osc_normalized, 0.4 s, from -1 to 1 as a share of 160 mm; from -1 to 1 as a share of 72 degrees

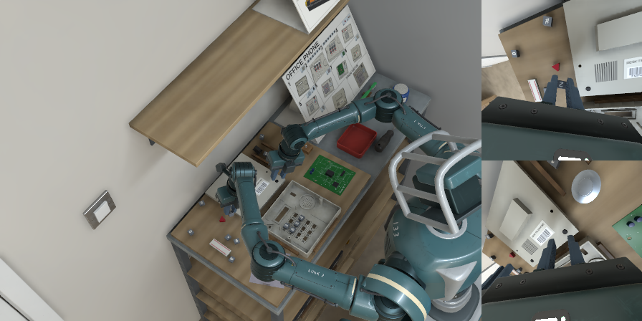R 561 -47 80, 19 18 -96, -55 -79 -26, 24. L 615 147 84, 18 18 -97, -46 -85 -24, 17. Base. Camera -26 770 1639, 38 -42 -82, -81 -59 -8

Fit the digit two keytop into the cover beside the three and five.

[0.436, -0.310, -0.003, -0.165, -0.128, 0.365, 0.56, -0.210, -0.123, 0.001, 0.014, 0.174, -0.411, 0.79, 0.000, 0.000, 0.000]
